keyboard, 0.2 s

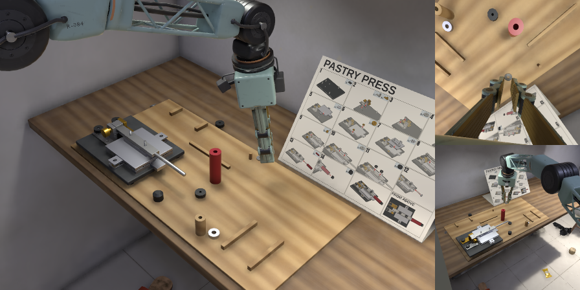R 120 732 954, 17 98 -1, 8 -1 100, 18. Base. Camera 844, 0 60 80, 100 0 0

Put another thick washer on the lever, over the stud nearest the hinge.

> a43 r14 w15 e5 x6
